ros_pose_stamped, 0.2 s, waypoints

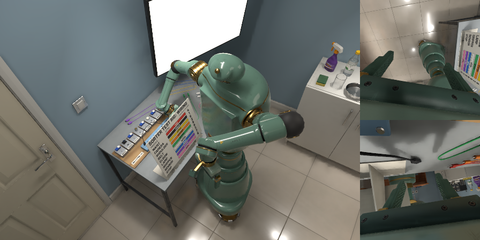R 113 -344 66, -56 60 -57, -73 -68 0, 66. L 378 287 500, 0 0 -100, 0 -100 0, 110. Base. Camera 673 705 1487, -28 -58 -77, -84 54 -10
right_pose: {position: {x: 0.1128, y: -0.3437, z: 0.0660}, orientation: {x: -0.814, y: 0.353, z: 0.423, w: 0.186}}
right_gripper: {position: 0.0658}
left_pose: {position: {x: 0.3782, y: 0.2874, z: 0.4998}, orientation: {x: -1.000, y: 0.000, z: 0.001, w: 0.000}}
left_gripper: {position: 0.1100}
base: {forward: 0.0000, left: 0.0000, turn_left: 0.000}

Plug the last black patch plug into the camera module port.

right_pose: {position: {x: 0.1101, y: -0.3412, z: 0.0592}, orientation: {x: -0.813, y: 0.353, z: 0.424, w: 0.186}}
right_gripper: {position: 0.0299}
left_pose: {position: {x: 0.3783, y: 0.2876, z: 0.4995}, orientation: {x: -1.000, y: 0.000, z: 0.001, w: 0.000}}
base: {forward: 0.0000, left: 0.0001, turn_left: 0.000}
